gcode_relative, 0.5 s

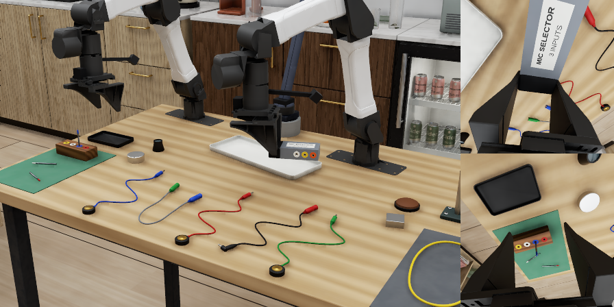R 398 -294 121, 5 7 -100, -2 100 7, 75. L 348 222 109, 4 6 -100, 89 45 6, 48. Camera 1395 962 597, -71 -60 -37, -64 77 -1

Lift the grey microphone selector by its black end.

T2 G91 G1 X21.0 Y-107.1 Z-18.8 A0.1 B-1.1 C-7.5 S37.9
